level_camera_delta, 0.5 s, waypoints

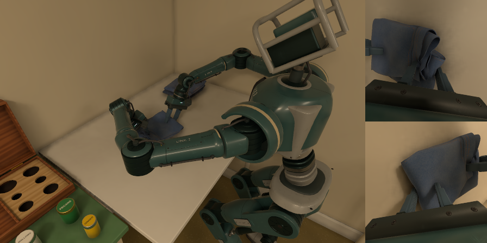R -56 660 891, -35 89 -28, -70 -45 -56, 41. L -174 661 776, 29 91 29, -65 41 -64, 44. Base. Camera 1465, 0 60 80, 100 -1 0

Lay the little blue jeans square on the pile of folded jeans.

R495501496496500506487 L505503505515501484486 B500500500
